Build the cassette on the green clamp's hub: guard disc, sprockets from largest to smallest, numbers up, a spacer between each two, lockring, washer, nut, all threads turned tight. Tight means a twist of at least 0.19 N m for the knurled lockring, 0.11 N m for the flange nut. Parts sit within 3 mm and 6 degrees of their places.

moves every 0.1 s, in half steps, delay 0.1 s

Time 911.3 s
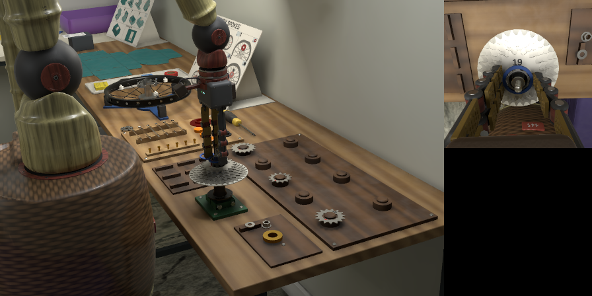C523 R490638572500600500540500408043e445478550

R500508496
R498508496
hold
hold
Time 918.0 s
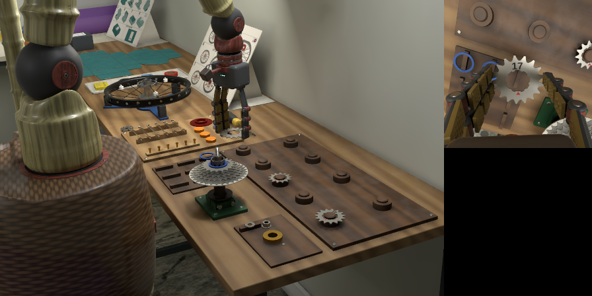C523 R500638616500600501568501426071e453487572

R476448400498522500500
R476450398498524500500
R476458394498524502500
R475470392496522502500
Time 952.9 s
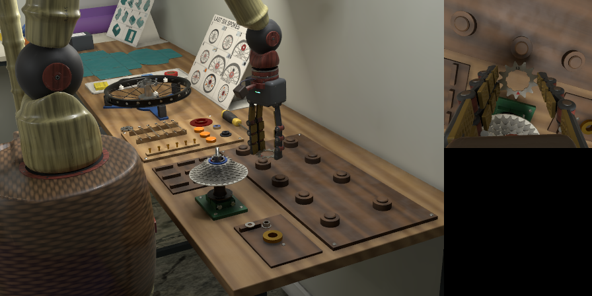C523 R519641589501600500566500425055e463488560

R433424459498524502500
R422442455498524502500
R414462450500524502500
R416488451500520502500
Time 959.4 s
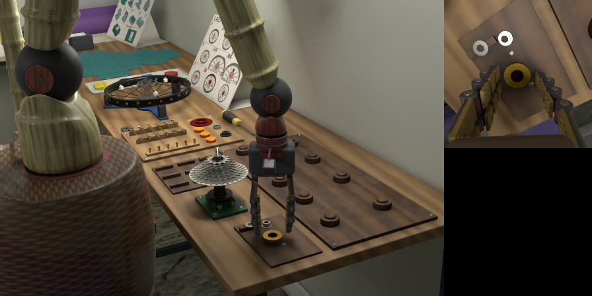C523 R518660528499600500599501489051e475496530

R494514503
R496518502
R498518500
R498510500
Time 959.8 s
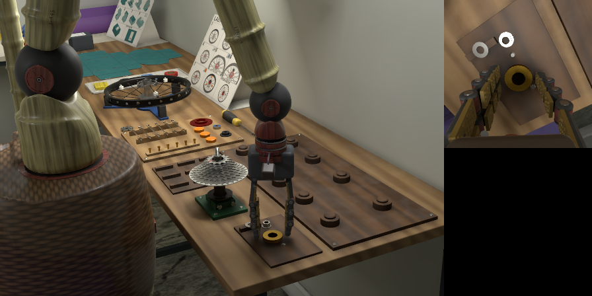C523 R518663528499600500599501489051e478499530

hold
hold
R498496498500500498478
hold
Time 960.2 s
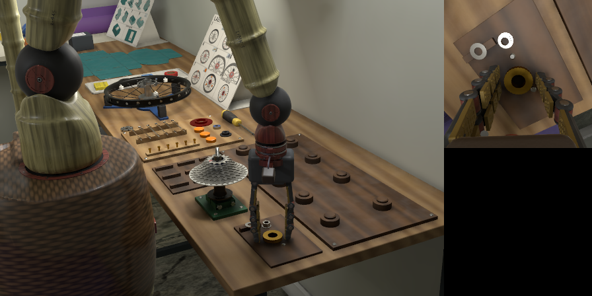C523 R518664528500600500599500489051e478499530

hold
hold
hold
hold
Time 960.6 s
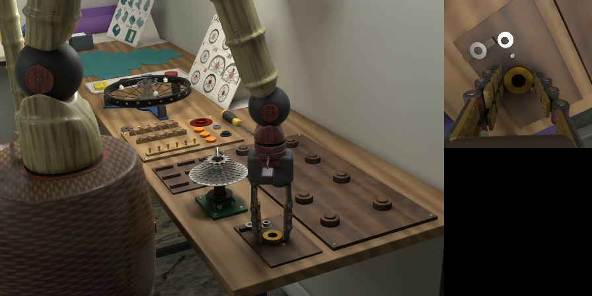C523 R518664528500600500599500489042e478499530

hold
hold
hold
R498486500
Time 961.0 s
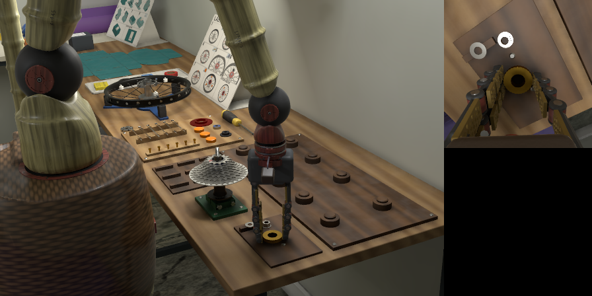C523 R518664528500600500599500489040e478499530

R498470502500498500500
R495454509500490500500
R488444516500478500500
R479440529500468500500
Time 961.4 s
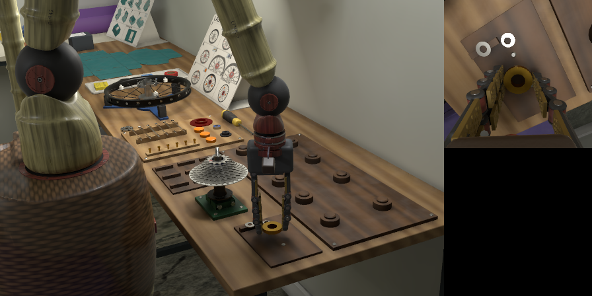C523 R517657529500600500600500497040e472494531

R475440541500464502500
R471442548500464502500
R469442548500464502500
R469440548500462502500
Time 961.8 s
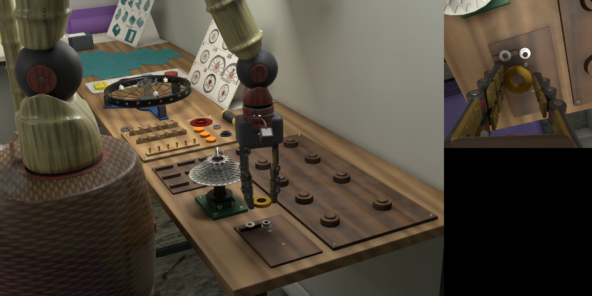C523 R511645539500600499597500523040e460485536

R469440546502462502500
R469442546502462502500
R469442548502464502500
R468444550502464502500
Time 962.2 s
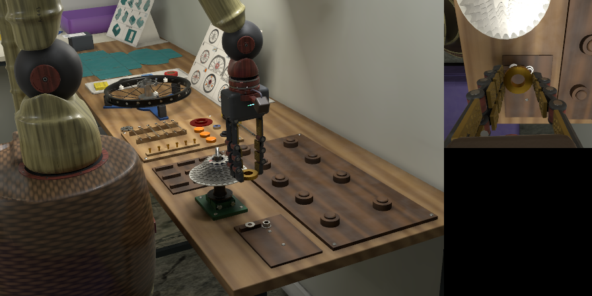C523 R505633548500600499587500548040e447478539

R466446550502462502500
R466454554502462500500
R462462559500462502500
R459476563500462502500
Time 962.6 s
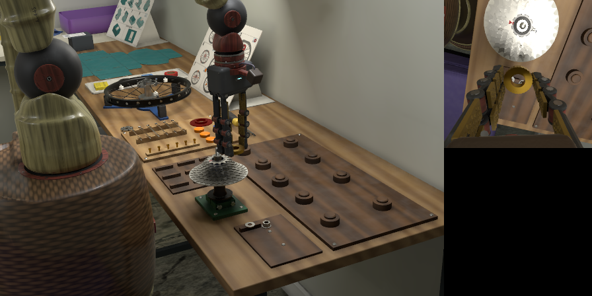C523 R499624558501600499574500568040e438474540

R459490563502464502500
R464510553502472502500
R472524539502482502500
R484530522
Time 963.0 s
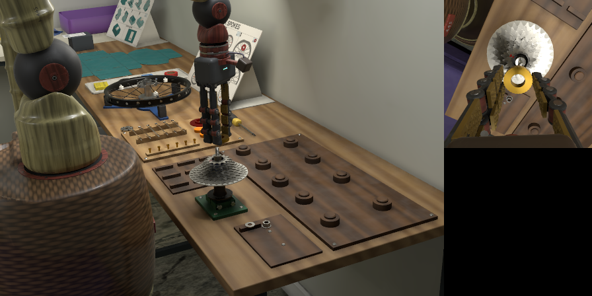C523 R491625571500600499555501583040e434473544

R495528507
R500524498
R498518496
R498510496
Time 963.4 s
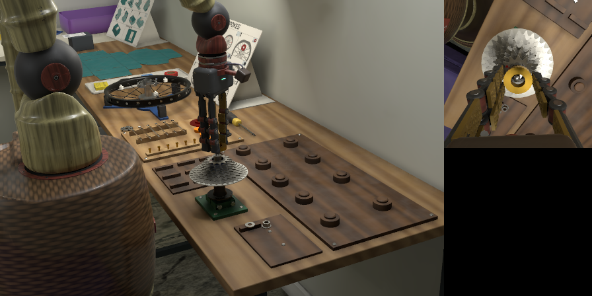C523 R490631572499600500555501584040e438475547

hold
hold
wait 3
R500498496
hold
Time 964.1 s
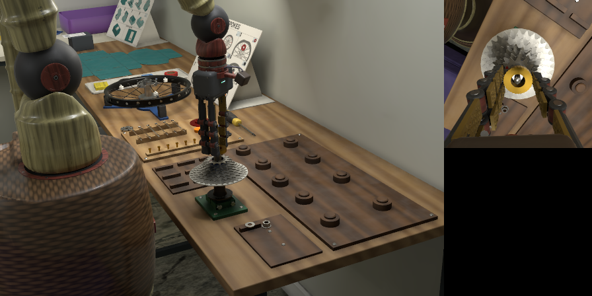C523 R490631572500600500555501584040e439476547

hold
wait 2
R498502498
R496504498
R498504496
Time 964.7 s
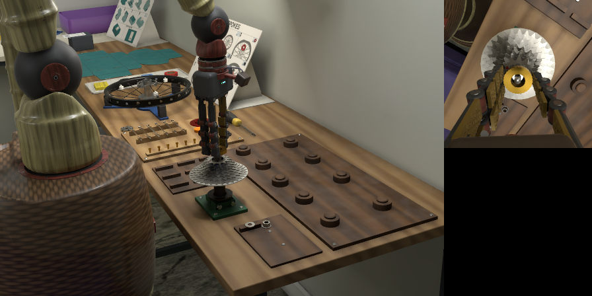C523 R490632572500600499555501584040e439476547

hold
R500498498
R498500500
R498504498
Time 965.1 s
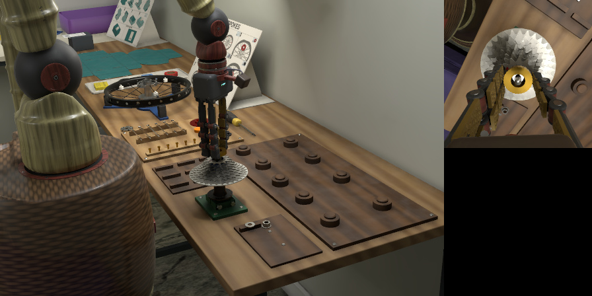C523 R490633572500600500555501584040e440476547

R498508496
R500508496
R500504498
hold
